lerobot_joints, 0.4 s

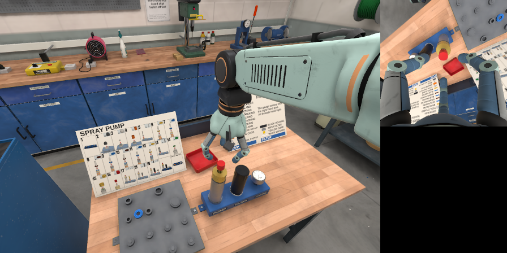R joints -18 3 94 -4 73 -33, 412 125 295, 1 0 -100, 61 79 0, 66, tips 0 -40 147, 36 21 147, -36 21 147. Torso joints 200. Base. Camera 62 212 669, 78 2 -62, 3 -100 0
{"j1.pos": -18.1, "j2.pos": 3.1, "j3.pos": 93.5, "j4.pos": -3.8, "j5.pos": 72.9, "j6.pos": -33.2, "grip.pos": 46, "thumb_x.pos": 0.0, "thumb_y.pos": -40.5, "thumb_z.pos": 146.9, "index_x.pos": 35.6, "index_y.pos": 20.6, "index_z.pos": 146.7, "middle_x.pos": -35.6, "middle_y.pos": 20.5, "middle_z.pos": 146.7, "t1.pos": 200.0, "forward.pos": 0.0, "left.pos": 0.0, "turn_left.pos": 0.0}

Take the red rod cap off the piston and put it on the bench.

{"j1.pos": -17.8, "j2.pos": 4.4, "j3.pos": 99.8, "j4.pos": -3.9, "j5.pos": 65.3, "j6.pos": -33.1, "grip.pos": 16, "thumb_x.pos": 0.0, "thumb_y.pos": -23.4, "thumb_z.pos": 143.3, "index_x.pos": 17.4, "index_y.pos": 9.7, "index_z.pos": 142.1, "middle_x.pos": -17.3, "middle_y.pos": 9.7, "middle_z.pos": 142.1, "t1.pos": 200.0, "forward.pos": -0.2, "left.pos": 0.0, "turn_left.pos": 0.0}
